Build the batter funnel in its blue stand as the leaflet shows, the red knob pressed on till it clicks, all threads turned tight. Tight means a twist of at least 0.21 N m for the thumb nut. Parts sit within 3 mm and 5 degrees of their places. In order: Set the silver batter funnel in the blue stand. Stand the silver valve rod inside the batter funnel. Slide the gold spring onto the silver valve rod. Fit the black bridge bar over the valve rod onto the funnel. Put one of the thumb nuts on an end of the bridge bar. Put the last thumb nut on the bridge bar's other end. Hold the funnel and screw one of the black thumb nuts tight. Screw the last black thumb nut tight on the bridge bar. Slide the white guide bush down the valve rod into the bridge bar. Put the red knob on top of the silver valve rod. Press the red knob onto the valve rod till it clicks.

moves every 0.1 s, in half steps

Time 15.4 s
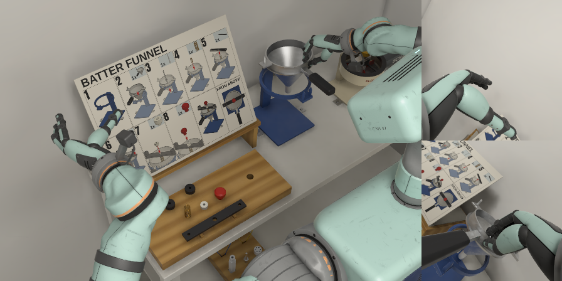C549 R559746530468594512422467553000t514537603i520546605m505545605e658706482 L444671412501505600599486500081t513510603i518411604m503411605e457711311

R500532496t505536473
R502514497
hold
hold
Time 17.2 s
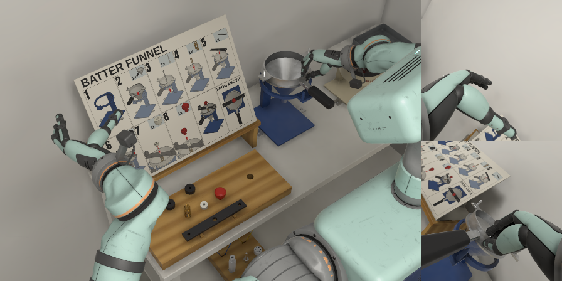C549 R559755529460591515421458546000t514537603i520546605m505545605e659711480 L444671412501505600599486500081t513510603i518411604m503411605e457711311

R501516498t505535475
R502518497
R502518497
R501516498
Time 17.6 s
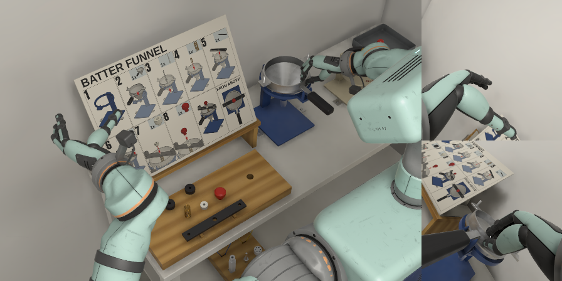C549 R559760529460590516421457544000t514537603i520546605m505545605e658714480 L444671412501505600599486500081t513510603i518411604m503411605e457711311

hold
R502498497
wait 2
R501498498t503528483i496482490m498481486
Rt501510496i498493497m499493496
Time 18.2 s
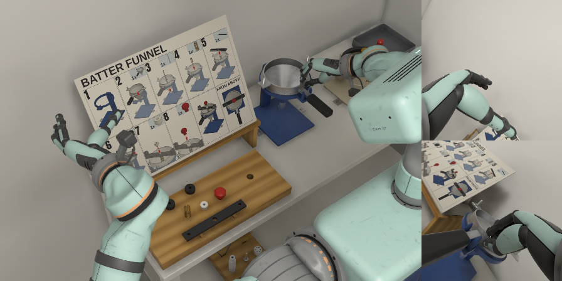C549 R559762529460590516421457544000t513537603i519547605m505545605e658715480 L444671412501505600599486500081t513510603i518411604m503411605e457711311

Rt500499500i500501500m500501500
Rt500499500i501501500
Rt500499500i501502500m500501500
Rt500498500i500502500m500502500
Rt500494500i500505500m500506500
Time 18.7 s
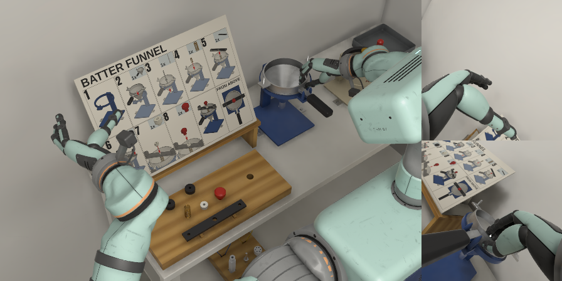C549 R559762529460590516421457544003t513534603i520550606m505548606e658715480 L444671412501505600599486500081t513510603i518411604m503411605e457711311

Rt500491500i500506499m500507499
Rt499489501i500504500m500505500
Ri500501500
R501492498t499497501
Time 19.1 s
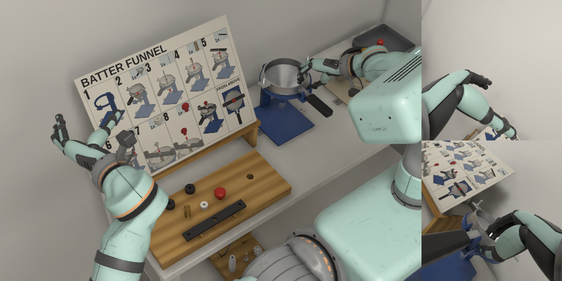C549 R559762529460590516421457544018t513524604i520554605m505554605e658715480 L444671412501505600599486500081t513510603i518411604m503411605e457711311

R501474494
R502454489t500502500
R503442479
R503438471
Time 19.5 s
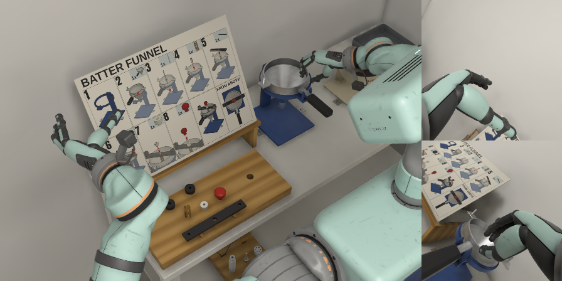C549 R559752526460590516421457544016t513525604i520554605m505554605e660711479 L444671412501505600599486500081t513510603i518411604m503411605e457711311

R502450473
R501468482
R501484491
hold
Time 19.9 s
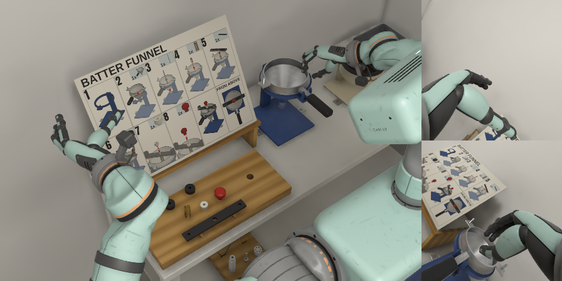C549 R559746523460590516421457544016t513525604i520554605m505554605e662708479 L444671412501505600599486500081t513510603i518411604m503411605e457711311

hold
hold
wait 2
Rt500499501i500502501
Rt500492502i499510502m499493495
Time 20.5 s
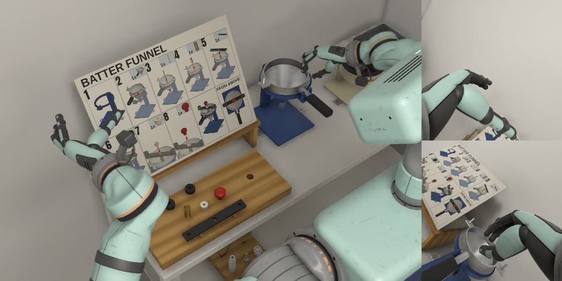C549 R559746523460590516421457544017t512524605i520555606m505554605e662708479 L444671412501505600599486500081t513510603i518411604m503411605e457711311

Rt500479502i498523502m499484480
R501496498t500470500i495529499m500483467
Rt500472497i495525496m501490465
Ri494514496m501497479
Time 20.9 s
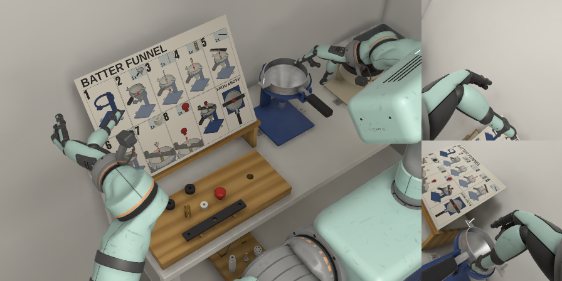C549 R559746523460590516421457544052t512495605i516584606m505536570e662707479 L444671412501505600599486500081t513510603i518411604m503411605e457711311

Rm500499491
Rm500500496
Rm500501496
Ri500502499
Rt500503501i500499500
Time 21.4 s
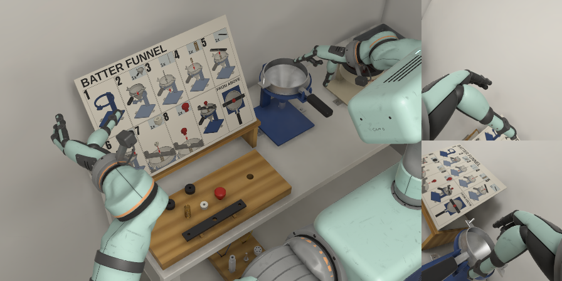C549 R559746523460590516421457544059t512490603i513586605m505537562e662707479 L444671412501505600599486500081t513510603i518411604m503411605e457711311

R486498487497500501500t500511501i500493501
R466500471492502502500t500516501i500489500
R446502457487506502500i500491500
R430502445485508503500t500512500
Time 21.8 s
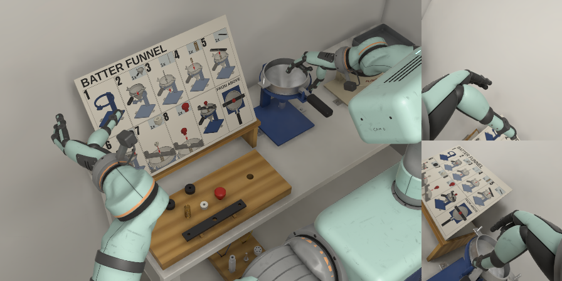C549 R550747516459591510423460550038t512505604i513574606m505537562e658714480 L444671412501505600599486500081t513510603i518411604m503411605e457711311

R422502438485508503500t500512500i500494499
R421502437483508502500t500514500i500491499
R421504437482508503500t500511500i500490500
R421504437482508503500t500508500i500488500
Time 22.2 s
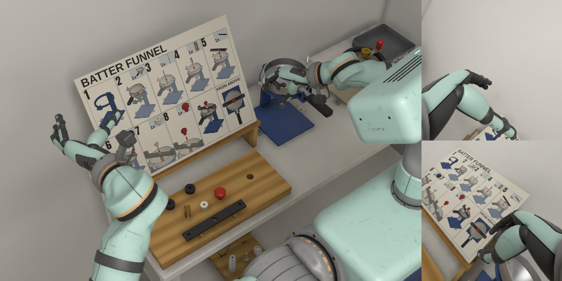C549 R532749502458591500427466560019t512519605i513565605m505537562e643727483 L444671412501505600599486500081t513510603i518411604m503411605e457711311

R423502437483508502500t501504499i501493499
R423504437483508502500t500498500i500499500
R422504438482508503500t500501500i500497500
R422504438484508504500t501516495i502482495m500500499
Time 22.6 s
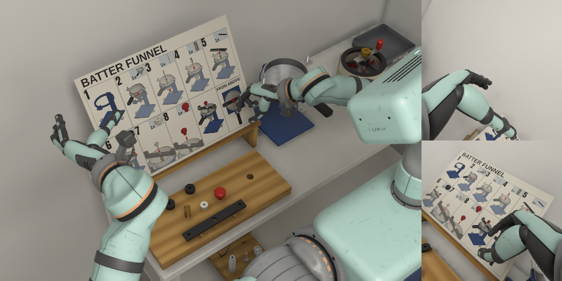C549 R514750488456589491432474568015t513520604i513559605m505537562e623736482 L444671412501505600599486500081t513510603i518411604m503411605e457711311

R422504438485508503500t500499500i500499500
R422504438483506502500t500503499i500497499m500500501
R424502439482508503500t500494502i499507502m500500501
R425504438484508504500t500497501i499503501e416512469
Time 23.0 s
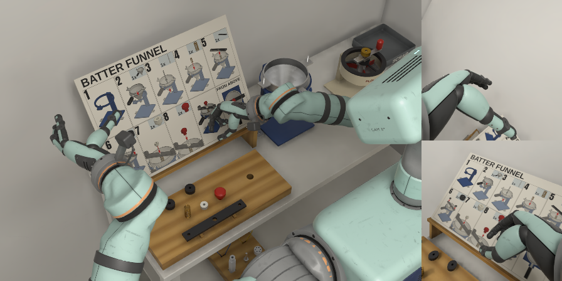C549 R496751474454587482437482575009t513524604i513555605m505537562e603742476 L444671412501505600599486500081t513510603i518411604m503411605e457711311

R425504438484508504500e420506467
R424504439482508503500e419502460
R424502439483508502500e422486471
R424502439485508503500e426476473
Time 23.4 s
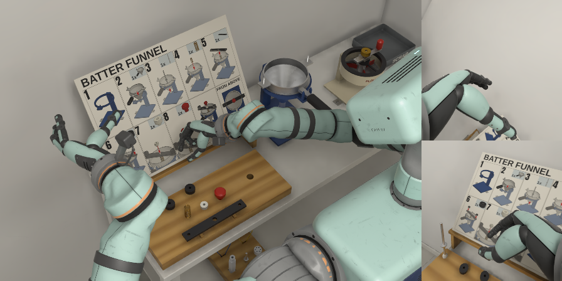C549 R478753460452583473441492581012t513522604i513557605m505537562e585741469 L444671412501505600599486500081t513510603i518411604m503411605e457710311

R428506444482508503500e432484462
R434508447481508505500e437488454
R440518456486506504500e446490454
R447528464e453482466
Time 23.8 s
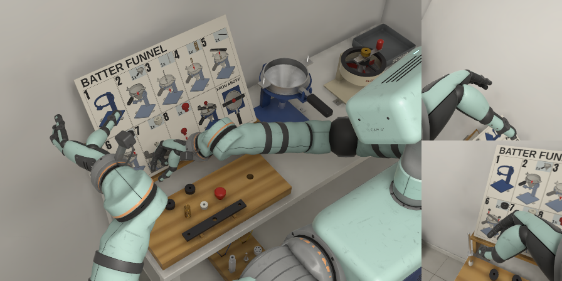C549 R462757448449579466445500584012t513522604i513557605m505537562e571738460 L444671412501505600599486500081t513510603i518411604m503411605e457710311

R459530476e463476483
R474526489e476474498
R490516497e487482502
hold
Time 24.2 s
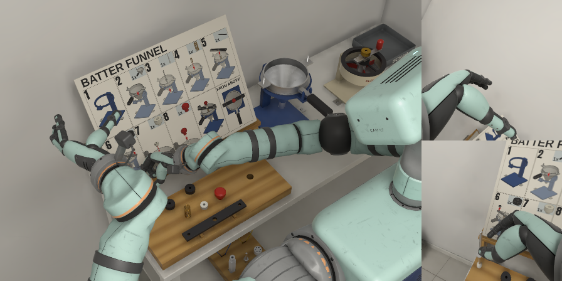C549 R457762446449579467446500584012t513522604i513557605m505537562e565733458 L444671412501505600599486500081t513510603i518411604m503411605e456710311

hold
hold
hold
hold
hold
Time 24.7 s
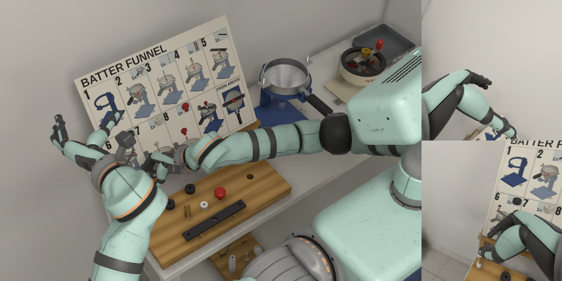C549 R457762446449579467446500584012t513522604i513557605m505537562e565733458 L444671412501505600599486500081t513510603i518411604m503411605e457710311

R503498502
hold
hold
R494506503e489486498
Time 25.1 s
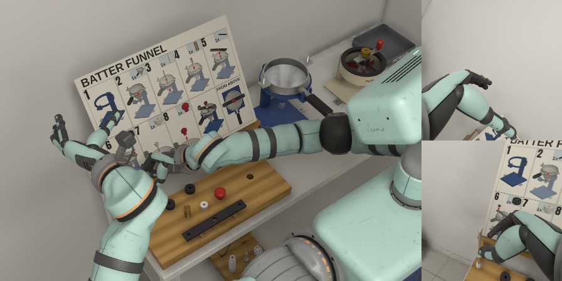C549 R457763446449579467445500584012t513522604i513557605m505537562e566733458 L444671412501505600599486500081t513510603i518411604m503411605e457710311

R483516506e479472497
R479518504e475470495
R482518503e476474493
R487514499e480480491
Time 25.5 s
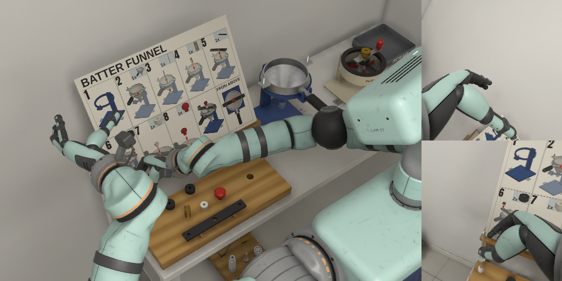C549 R452768447449579467445500584012t513522604i513557605m505537562e561727457 L444671412501505600599486500081t513510603i518411604m503411605e457710311

R493510496e484486488
R499504497
hold
hold
Rt500503500i500497500
